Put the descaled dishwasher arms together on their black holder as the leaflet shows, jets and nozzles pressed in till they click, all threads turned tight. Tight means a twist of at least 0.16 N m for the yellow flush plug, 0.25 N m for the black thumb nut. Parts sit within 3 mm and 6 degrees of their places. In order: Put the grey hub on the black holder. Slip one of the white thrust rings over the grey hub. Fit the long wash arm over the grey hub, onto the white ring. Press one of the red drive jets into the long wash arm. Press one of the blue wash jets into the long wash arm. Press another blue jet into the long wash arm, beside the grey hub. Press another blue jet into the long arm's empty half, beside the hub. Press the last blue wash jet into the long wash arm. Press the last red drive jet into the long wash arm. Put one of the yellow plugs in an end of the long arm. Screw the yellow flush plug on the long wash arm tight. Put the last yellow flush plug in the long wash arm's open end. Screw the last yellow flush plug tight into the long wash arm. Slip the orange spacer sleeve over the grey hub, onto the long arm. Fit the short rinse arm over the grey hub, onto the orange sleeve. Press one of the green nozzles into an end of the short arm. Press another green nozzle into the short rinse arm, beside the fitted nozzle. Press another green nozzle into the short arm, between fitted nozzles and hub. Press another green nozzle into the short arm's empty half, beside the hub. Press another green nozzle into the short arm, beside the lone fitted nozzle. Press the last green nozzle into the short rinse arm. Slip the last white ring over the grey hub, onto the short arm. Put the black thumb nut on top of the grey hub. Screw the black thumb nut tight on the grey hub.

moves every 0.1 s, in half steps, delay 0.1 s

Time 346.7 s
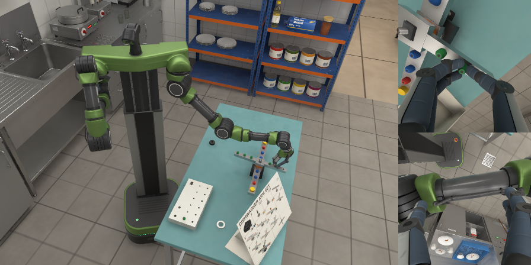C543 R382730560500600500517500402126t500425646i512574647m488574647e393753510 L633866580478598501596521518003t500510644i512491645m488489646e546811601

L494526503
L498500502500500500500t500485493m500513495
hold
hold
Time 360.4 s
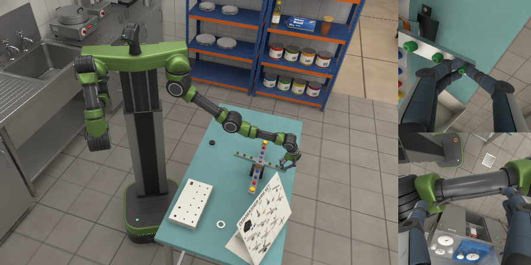C543 R381730560500600500517500402126t500425646i512574647m488574647e393753510 L644868576480598503598520501003t500509643i512490646m488489646e556796598

hold
hold
L492500503498498496500
L490492505497498492500
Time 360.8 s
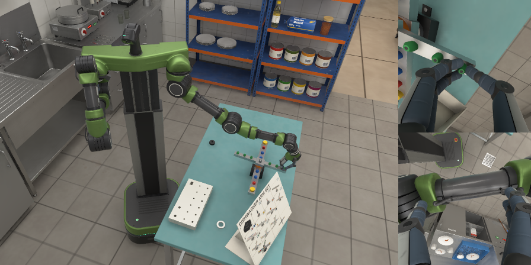C543 R382730560500600500517500402126t500425646i512574647m488574647e393753510 L644868576480598503598520501003t500509643i512490646m488489646e556797599

L489486507497498488500
L489480507497498486500
hold
L492486505
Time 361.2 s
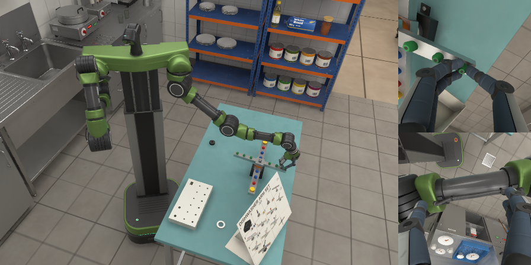C543 R383730560500600501517501402126t500425646i512574647m488574647e393753510 L643866576485599501599515502003t500510644i512490646m488489647e551805600

hold
hold
hold
hold
